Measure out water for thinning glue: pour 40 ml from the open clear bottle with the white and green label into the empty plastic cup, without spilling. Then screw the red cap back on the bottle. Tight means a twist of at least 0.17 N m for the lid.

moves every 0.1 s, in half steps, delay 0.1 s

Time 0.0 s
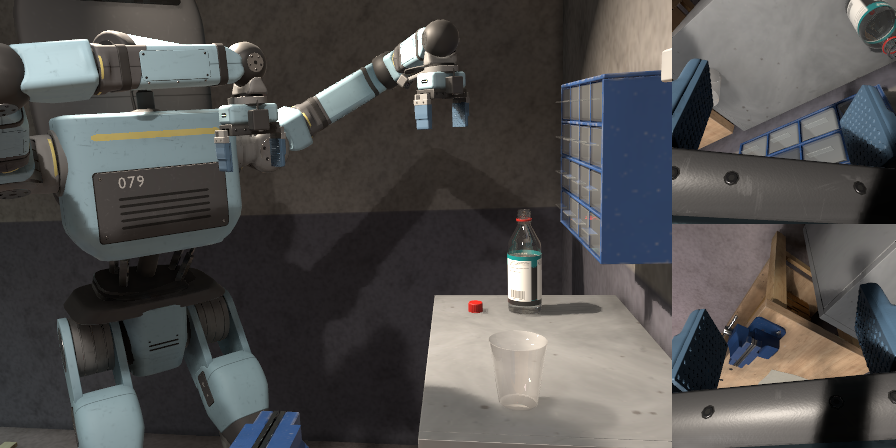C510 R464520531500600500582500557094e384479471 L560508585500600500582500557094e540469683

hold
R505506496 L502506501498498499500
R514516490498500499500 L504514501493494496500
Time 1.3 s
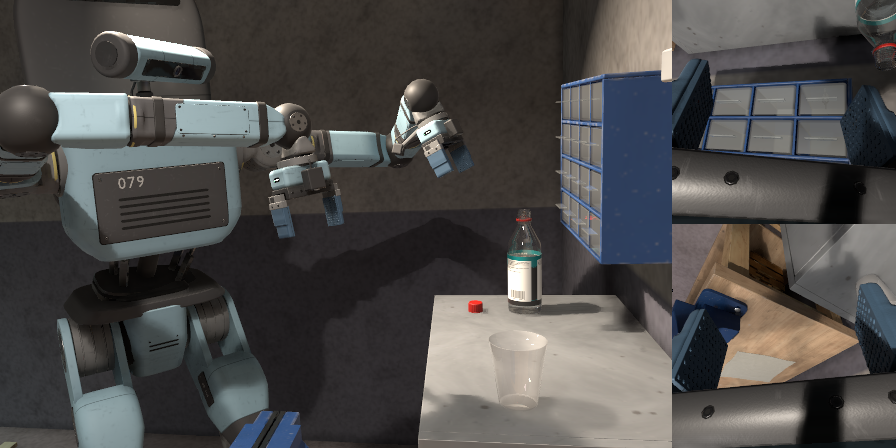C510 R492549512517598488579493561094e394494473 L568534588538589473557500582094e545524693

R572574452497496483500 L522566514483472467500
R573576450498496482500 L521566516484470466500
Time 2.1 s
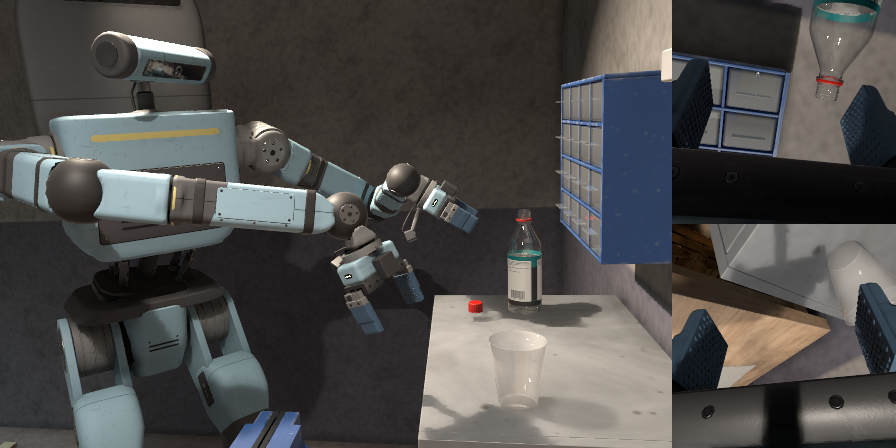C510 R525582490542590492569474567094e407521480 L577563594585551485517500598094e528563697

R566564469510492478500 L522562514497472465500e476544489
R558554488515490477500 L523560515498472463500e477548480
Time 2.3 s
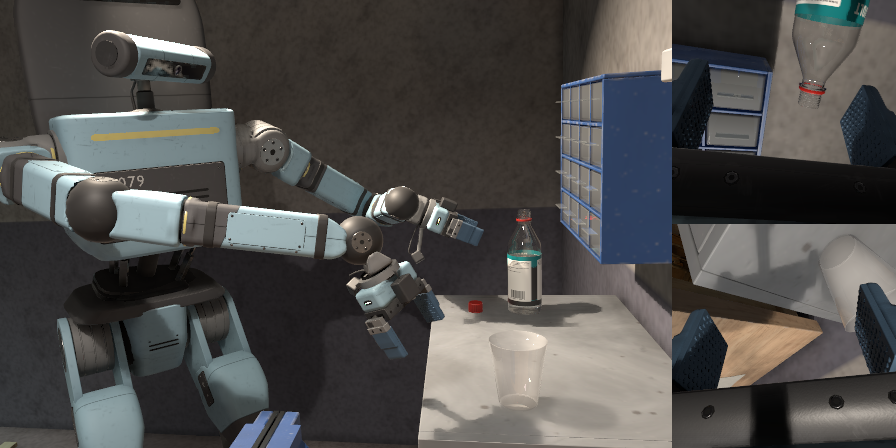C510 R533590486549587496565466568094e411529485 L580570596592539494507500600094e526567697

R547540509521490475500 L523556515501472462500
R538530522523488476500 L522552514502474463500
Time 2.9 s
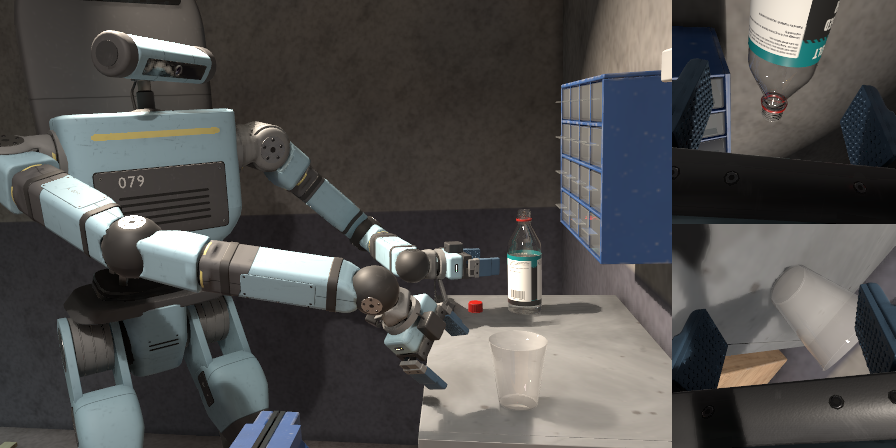C510 R545600491566572522547438563094e417547499 L586586599598503521479500598094e519582688

R503502507504498498500 L502504501
hold
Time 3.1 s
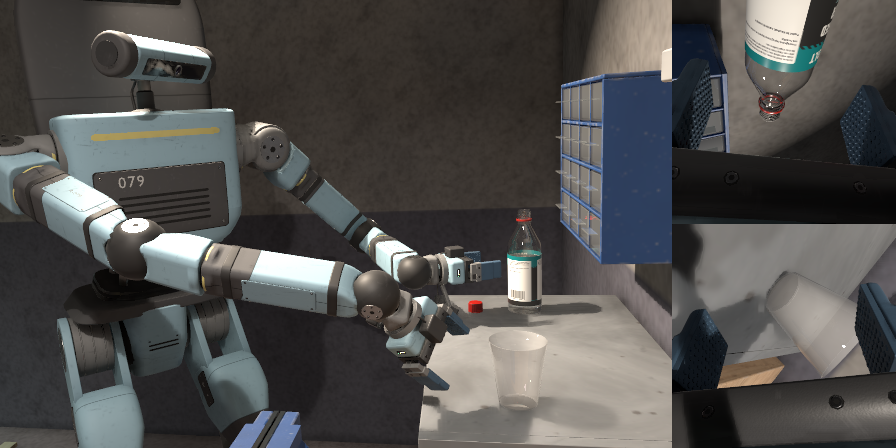C510 R545600492566571525545436562094e418548501 L587587600597500522478500597094e518583687

R500500500
hold
L506500502e507494500
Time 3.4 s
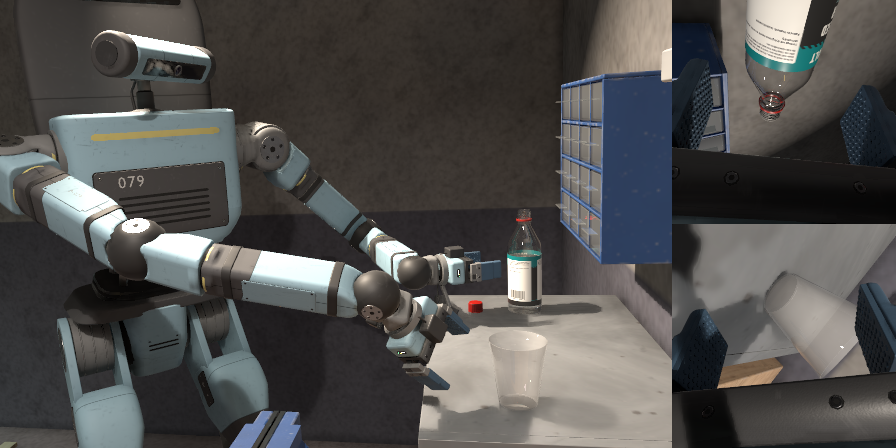C510 R545600493566570526544435562094e418548501 L587587600597500522478500597094e518583687

R498498499 L514498504e509492501
R497496498 L531496508e510490499
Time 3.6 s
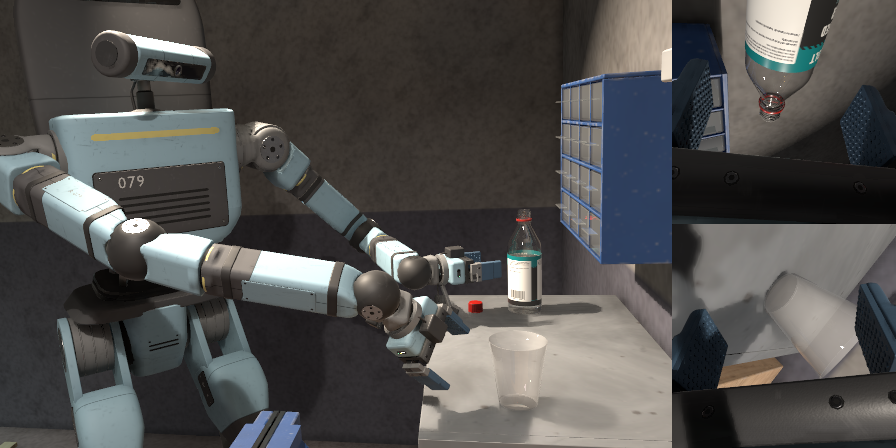C510 R545600493566570526544435562094e418548501 L587587600597500522478500597094e519583687

R497496498 L552494512e514484500
R497496498 L567496515e518482498
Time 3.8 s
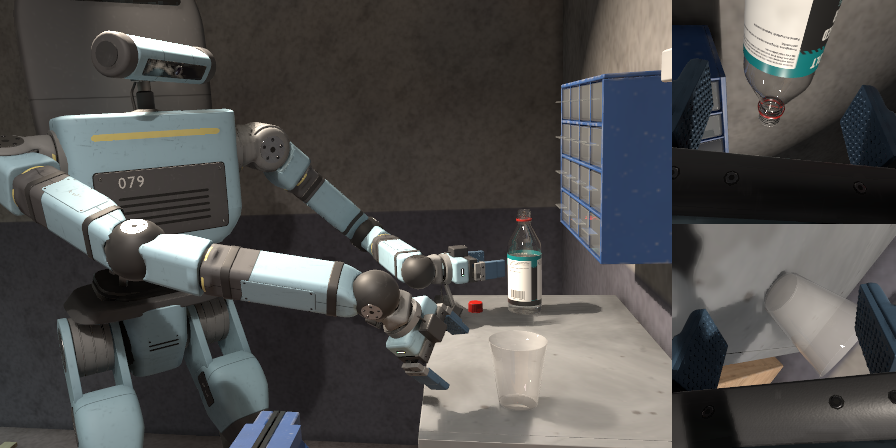C510 R545600492566570526545436562094e418548500 L590587601597500522478500597094e520582687

L573498516e519482496
R498498499 L568498516e519484496
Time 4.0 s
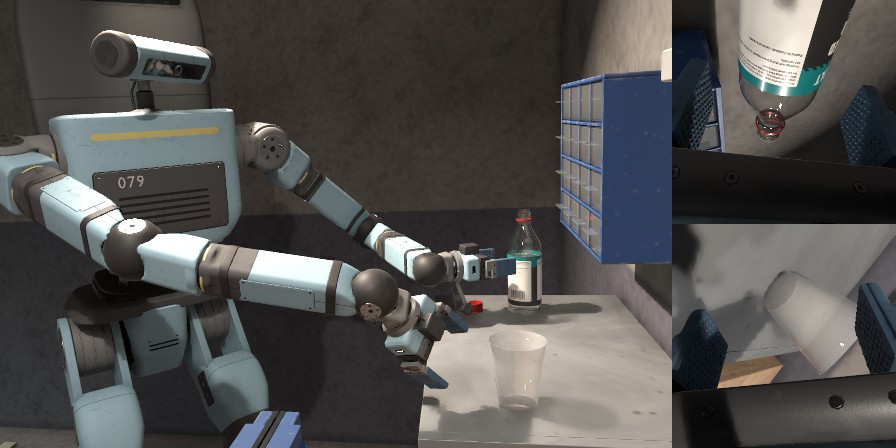C510 R545599492566570526545435562094e417548499 L596586602597500522478500597094e522580687

L555498514e515488495
L539498509e509492497
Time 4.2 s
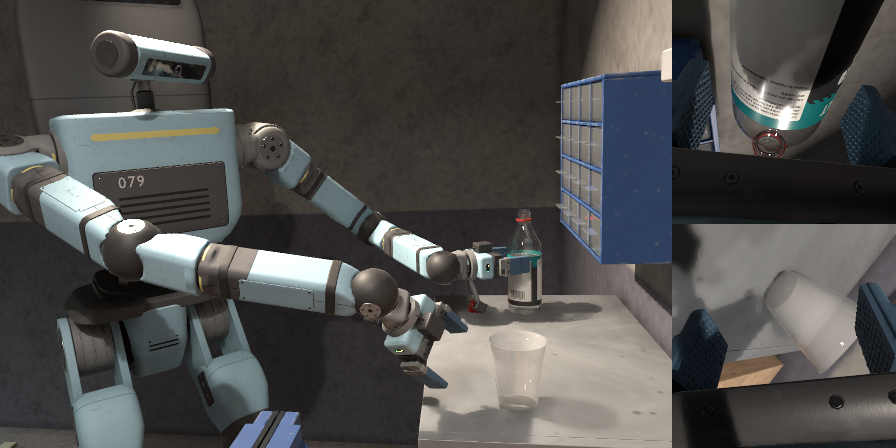C510 R544599492566570526545436562094e417548499 L606586604597500523477500597094e524578687

L523498505e507494497
L511500502e504498498
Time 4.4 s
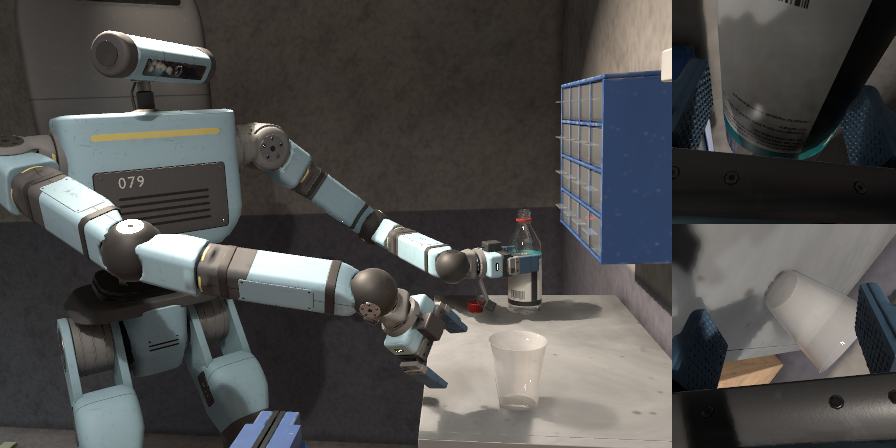C510 R544599492566570525545436562094e417548499 L610586605597500522478500597094e525577686

Le501500498
hold
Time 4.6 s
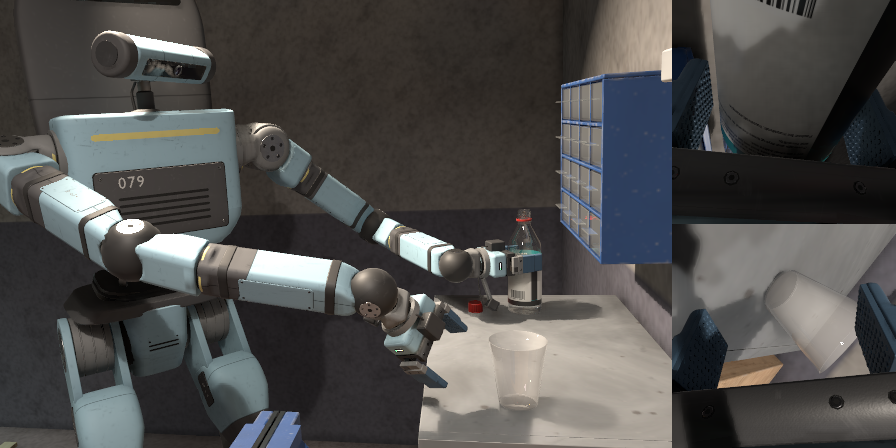C510 R544599492566570526545436562094e417548499 L612586606597500522478500597094e526577686

hold
hold
L500500500500498500460
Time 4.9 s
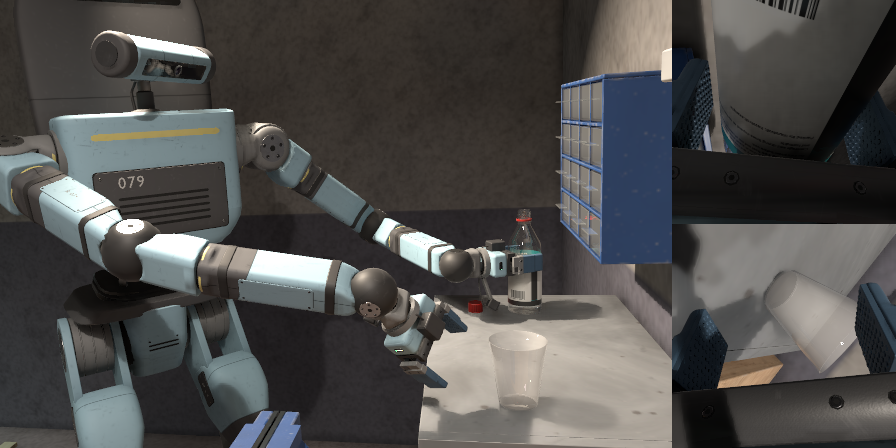C510 R544599492566570526545436562094e417548499 L612586605597500522478500597094e526577686

L500500500500498500460
L500500500500500500460
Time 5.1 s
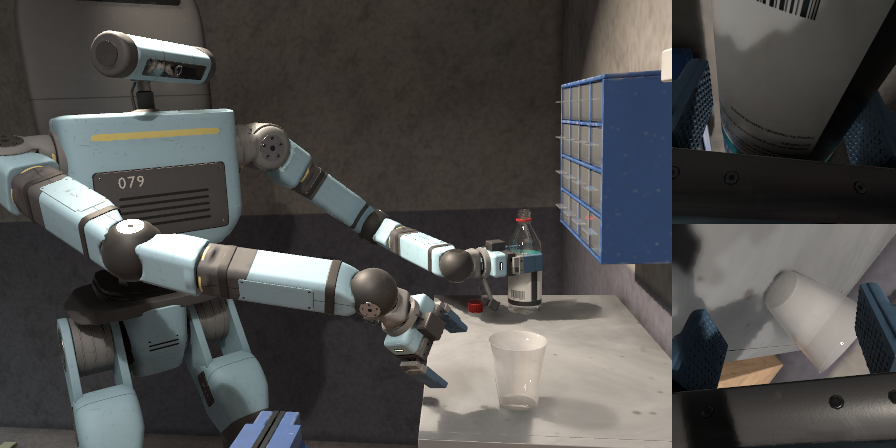C510 R544599492566570526545436562094e417548499 L612586605597500523477500597094e525577686

L500500500500500500460
L500500500500500500490
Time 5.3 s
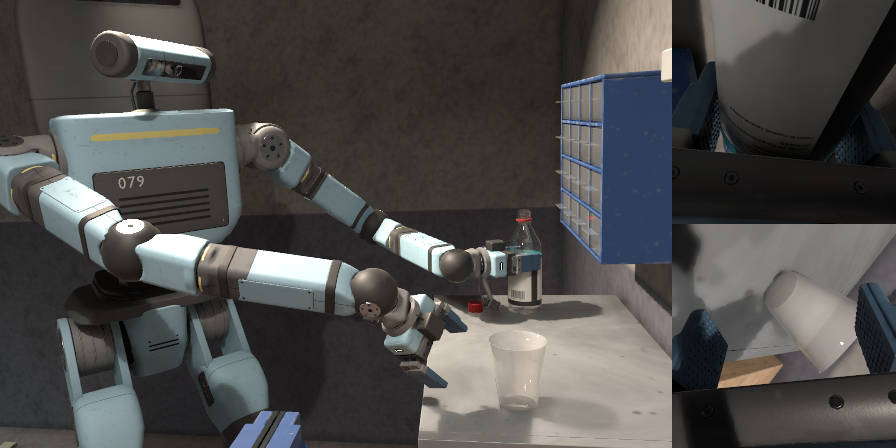C510 R544599492566570526545436562094e417548499 L612586606597500523477500597075e525577686

L500500500500500500490
L500498500500500500490
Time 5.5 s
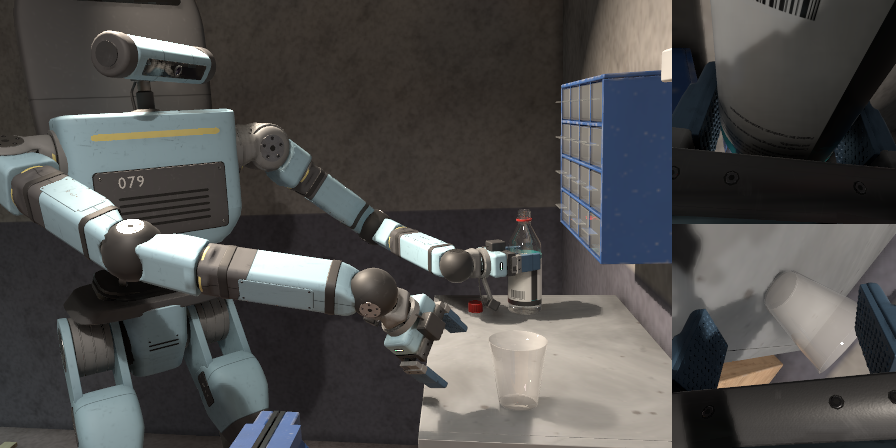C510 R544599492566570526545436562094e417548499 L612586606597500523477500597075e525577686

L499492502
L494480498
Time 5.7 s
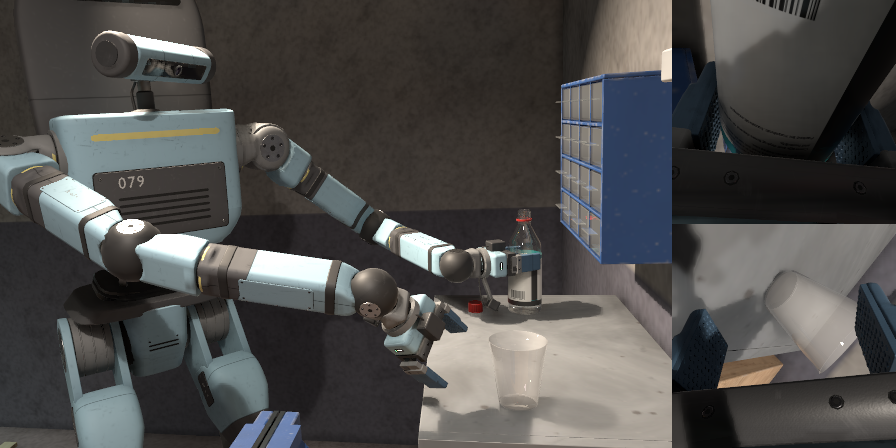C510 R544599492566570526545436562094e417548499 L612586606597500523477500597075e525577686

L486464496500502500500
L478456483503504499500
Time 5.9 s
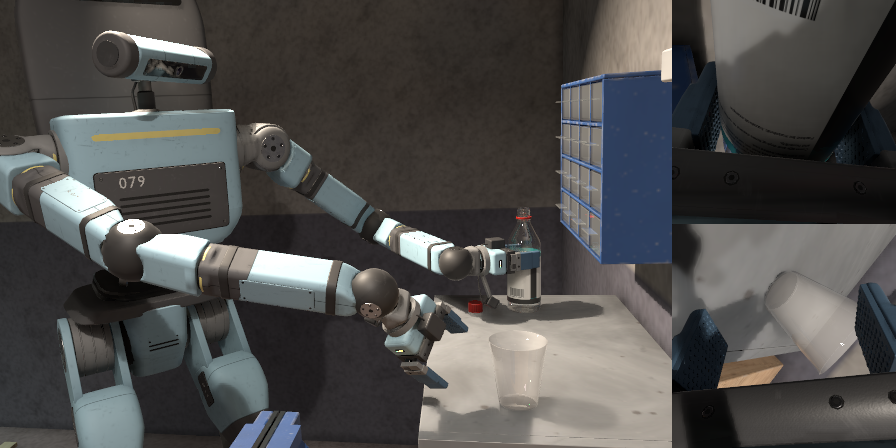C510 R545599492566570526545436562094e417548499 L611584605597501523477500597075e526577686

L472458463507508500500e513488494
L469470437512514500500e517496478
